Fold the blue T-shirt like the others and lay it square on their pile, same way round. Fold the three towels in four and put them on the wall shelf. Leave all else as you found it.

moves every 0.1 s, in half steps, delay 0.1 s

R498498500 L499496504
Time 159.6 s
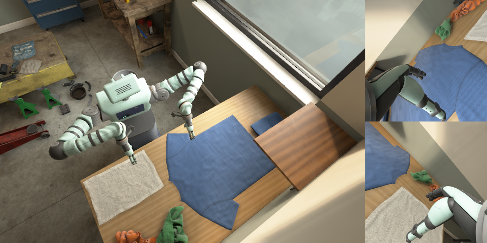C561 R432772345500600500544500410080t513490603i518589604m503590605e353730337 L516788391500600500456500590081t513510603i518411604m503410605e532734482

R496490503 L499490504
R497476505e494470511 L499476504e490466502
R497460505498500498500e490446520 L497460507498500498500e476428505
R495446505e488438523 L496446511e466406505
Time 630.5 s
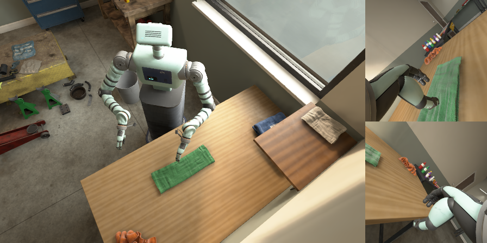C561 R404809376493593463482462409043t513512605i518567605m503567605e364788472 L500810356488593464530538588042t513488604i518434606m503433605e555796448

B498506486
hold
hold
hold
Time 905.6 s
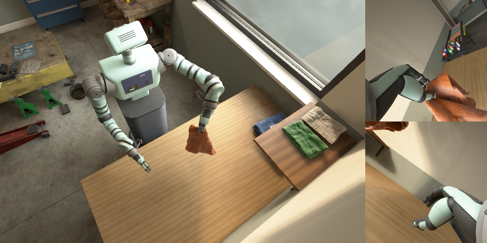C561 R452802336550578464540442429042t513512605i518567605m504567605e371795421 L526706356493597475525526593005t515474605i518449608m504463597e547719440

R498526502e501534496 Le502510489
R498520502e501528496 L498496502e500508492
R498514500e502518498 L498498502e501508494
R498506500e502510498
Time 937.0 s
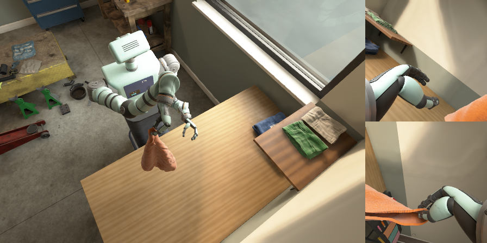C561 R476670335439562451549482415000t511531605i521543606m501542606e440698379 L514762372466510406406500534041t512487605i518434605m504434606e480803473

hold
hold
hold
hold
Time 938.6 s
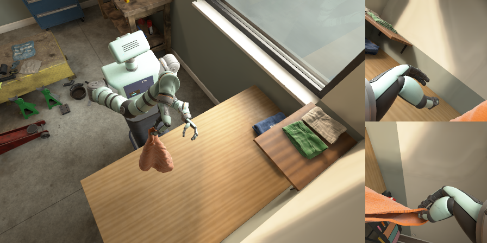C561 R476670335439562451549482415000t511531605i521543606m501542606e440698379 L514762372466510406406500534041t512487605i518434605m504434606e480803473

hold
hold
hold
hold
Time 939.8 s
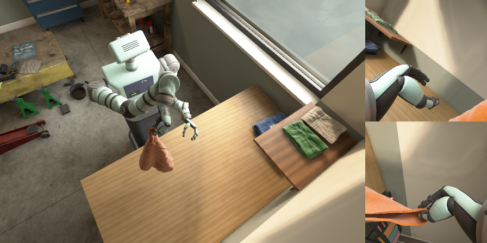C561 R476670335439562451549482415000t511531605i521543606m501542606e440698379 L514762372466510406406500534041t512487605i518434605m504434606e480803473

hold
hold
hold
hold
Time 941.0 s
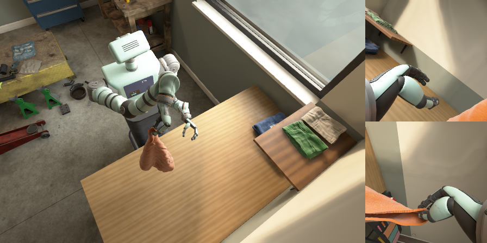C561 R476670335439562451549482415000t511531605i521543606m501542606e440698379 L514762372466510406406500534041t512487605i518434605m504434606e480803473

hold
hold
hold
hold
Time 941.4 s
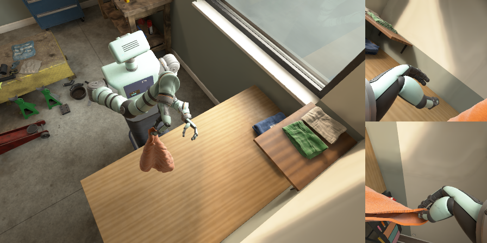C561 R476670335439562451549482415000t511531605i521543606m501542606e440698379 L514762372466510406406500534041t512487605i518434605m504434606e480803473

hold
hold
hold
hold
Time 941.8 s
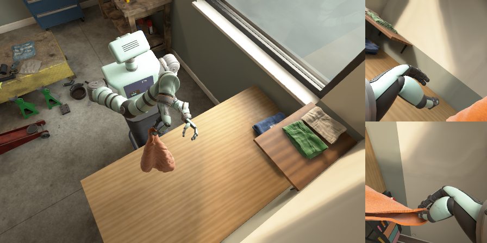C561 R476670335439562451549482415000t511531605i521543606m501542606e440698379 L514762372466510406406500534041t512487605i518434605m504434606e480803473

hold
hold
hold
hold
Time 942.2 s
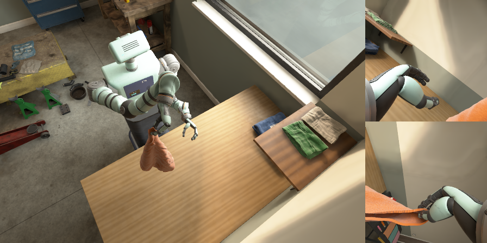C561 R476670335439562451549482415000t511531605i521543606m501542606e440698379 L514762372466510406406500534041t512487605i518434605m504434606e480803473

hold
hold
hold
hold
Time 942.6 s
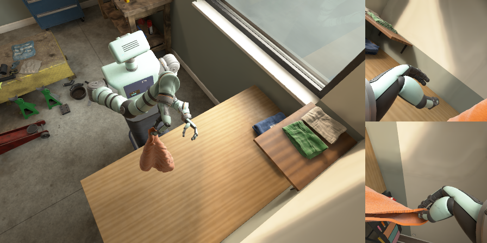C561 R476670335439562451549482415000t511531605i521543606m501542606e440698379 L514762372466510406406500534041t512487605i518434605m504434606e480803473

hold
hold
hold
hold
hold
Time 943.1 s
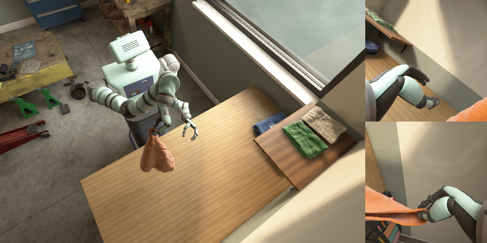C561 R476670335439562451549482415000t511531605i521543606m501542606e440698379 L514762372466510406406500534041t512487605i518434605m504434606e480803473

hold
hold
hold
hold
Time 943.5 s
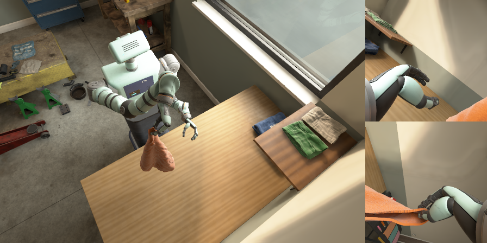C561 R476670335439562451549482415000t511531605i521543606m501542606e440698379 L514762372466510406406500534041t512487605i518434605m504434606e480803473

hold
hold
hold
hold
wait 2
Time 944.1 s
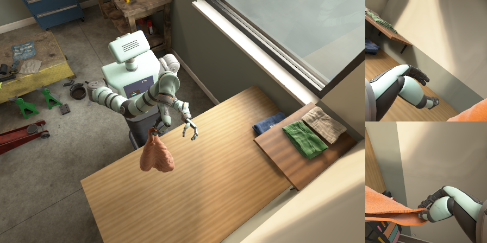C561 R476670335439562451549482415000t511531605i521543606m501542606e440698379 L514762372466510406406500534041t512487605i518434605m504434606e480803473

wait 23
R489498498499504504500
R484500493498508509500
R482500491498510509500
R480500492498510509500
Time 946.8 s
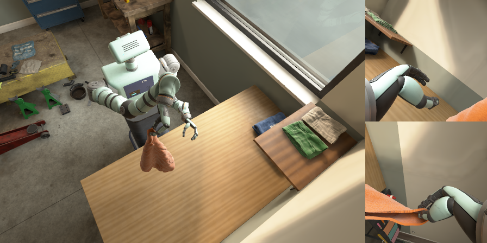C561 R475671334435560453547483414000t511531605i521542606m501542606e440698378 L514762372466510406406500534041t512487605i518434605m504434606e480803473

R480500494496510509500
R482500493496510509500
R482500491498510509500
R482500491498510509500
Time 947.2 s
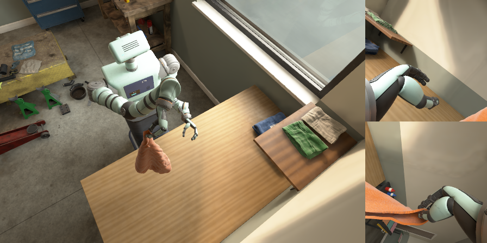C561 R471671332428554457542484411000t511531605i521542606m501542606e440700378 L514762372466510406406500534041t512487605i518434605m504434606e480803473

R482500491498510509500
R482500491498510509500
R484500493498510509500
R487500495496510509500
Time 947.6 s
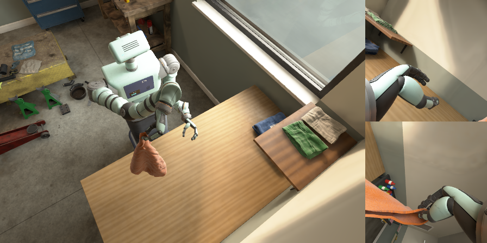C561 R467672329421548462536485408000t511531605i521542606m501542606e440700377 L514762372466510406406500534041t512487605i518434605m504434606e480803473

R487500497496512511500
R489500496496512511500
R491500498496512511500
R491500498496514511500
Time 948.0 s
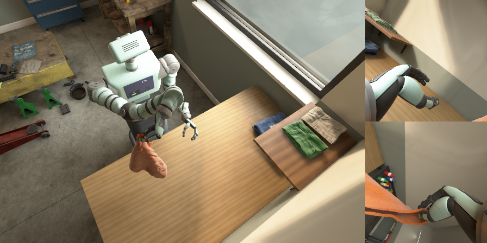C561 R465672328415541468529485405000t511531605i521542606m501542606e440700377 L514762372466510406406500534041t512487605i518434605m504434606e480803473

R491502496496512511500
R489502496498512511500
R489500496498512511500
R489500498496512511500
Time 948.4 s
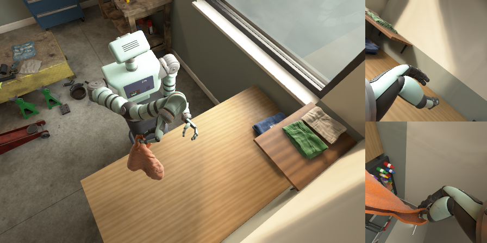C561 R463673327409532476521485403000t511531605i521542605m501542606e440699378 L514762372466510406406500534041t512487605i518434605m504434606e480803473

R489500498496512511500
R489500496496512511500
R489500496496512511500
R489500498496512509500
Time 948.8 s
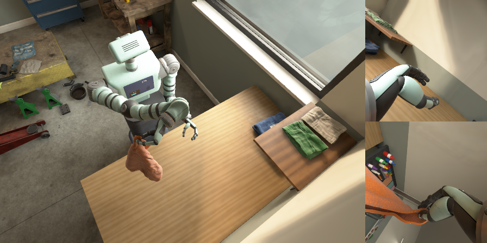C561 R462673326404524484513484402000t511531605i521542605m501542606e441698379 L514762372466510406406500534041t512487605i518434605m504434606e480803473

R491500498498510509500
R491500498498508509500
R490498500499506504500
hold
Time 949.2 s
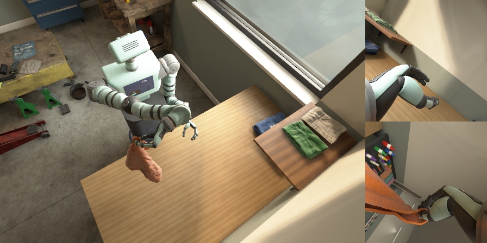C561 R461673325402516491506482402000t511531605i521542605m501542606e442696383 L514762372466510406406500534041t512487605i518434605m504434606e480803473

hold
hold
hold
hold
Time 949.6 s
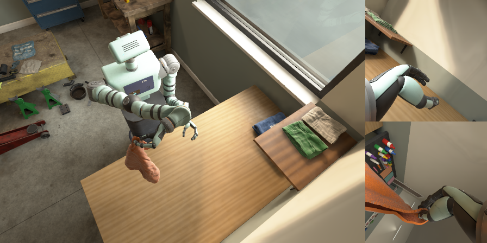C561 R460673325402516492505483402000t511531605i521542605m501542606e443695385 L514762372466510406406500534041t512487605i518434605m504434606e480803473

hold
hold
hold
hold
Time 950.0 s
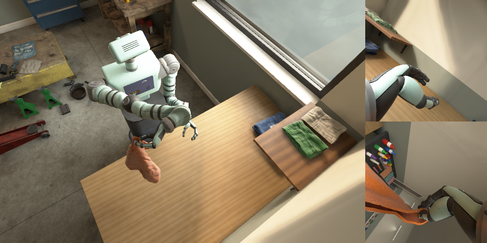C561 R460673325402516492505483402000t511531605i521542605m501542606e443695385 L514762372466510406406500534041t512487605i518434605m504434606e480803473

hold
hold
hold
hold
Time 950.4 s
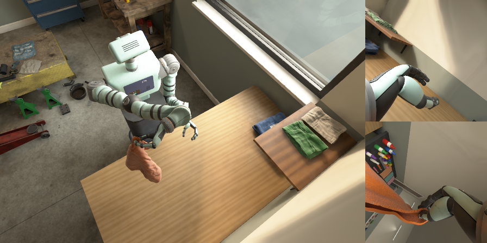C561 R460673325402516492505483402000t511531605i521542605m501542606e443695384 L514762372466510406406500534041t512487605i518434605m504434606e480803473

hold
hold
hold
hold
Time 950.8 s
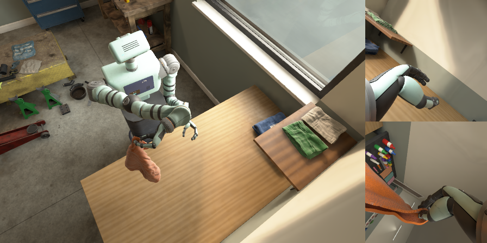C561 R460673325402516492505483402000t511531605i521542605m501542606e443695384 L514762372466510406406500534041t512487605i518434605m504434606e480803473

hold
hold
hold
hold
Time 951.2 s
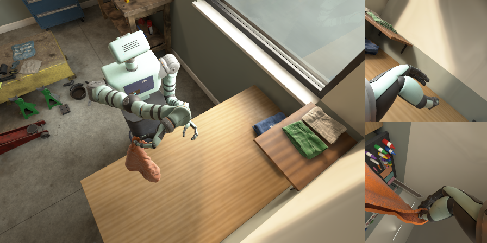C561 R460673325402516492505483402000t511531605i521542605m501542606e443695384 L514762372466510406406500534041t512487605i518434605m504434606e480803473

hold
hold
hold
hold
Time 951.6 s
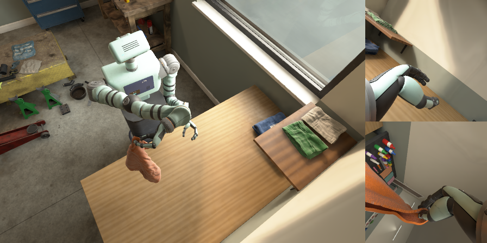C561 R460673325402516492505483402000t511531605i521542605m501542606e443695385 L514762372466510406406500534041t512487605i518434605m504434606e480803473

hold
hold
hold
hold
